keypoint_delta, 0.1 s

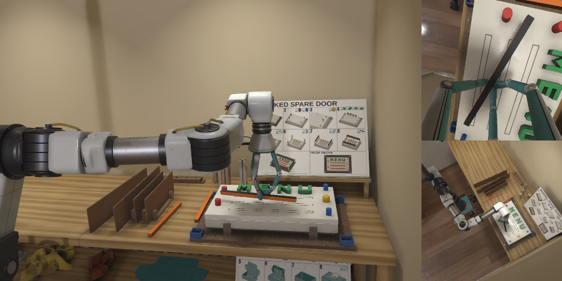R 135 497 1208, -2 100 -7, 51 7 86, 7, tips 0 -15 198, 4 6 196, -4 6 196. Base. Camera 609, -2 25 97, 100 6 0

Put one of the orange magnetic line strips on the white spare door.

R538505493501498486495501513t500523491i482481489m518481489 B500500500
